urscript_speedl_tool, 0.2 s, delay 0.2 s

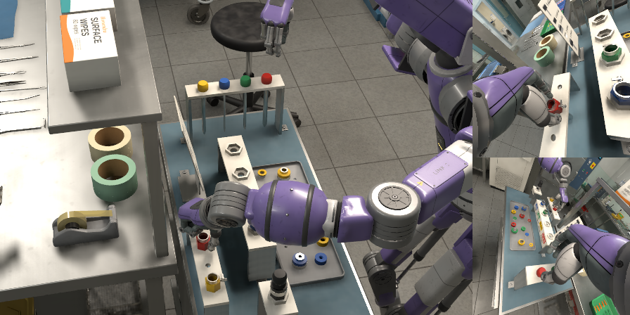R 112 994 1492, 0 100 0, -39 0 -92, 40, tips 15 19 125, 24 74 125, 6 74 125, -10 40 66. L -61 1145 996, 0 100 0, 66 0 -75, 23, tips 15 -20 124, 15 -74 126, 7 -43 74, -10 -40 66. Base. Camera 1268, 0 68 74, 100 -1 0

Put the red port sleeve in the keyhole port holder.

speedl(in_tool([0.000, 0.000, 0.000, 0.00, 0.00, 0.00]), a=5) # right
rq_move(150) # right
set_thumb([0.000, 0.000, 0.000]) # right
set_index([0.000, 0.000, 0.000]) # right
set_middle([0.000, 0.000, 0.000]) # right
set_ring([0.000, 0.000, 0.000]) # right
speedl(in_tool([0.000, 0.000, 0.000, 0.00, 0.00, 0.00]), a=5) # left
rq_move(224) # left
set_thumb([0.001, -0.016, 0.000]) # left
set_index([0.000, 0.021, 0.000]) # left
set_middle([0.000, 0.000, 0.000]) # left
set_ring([0.000, 0.000, 0.000]) # left
set_base([0.000, 0.000, 0.00])
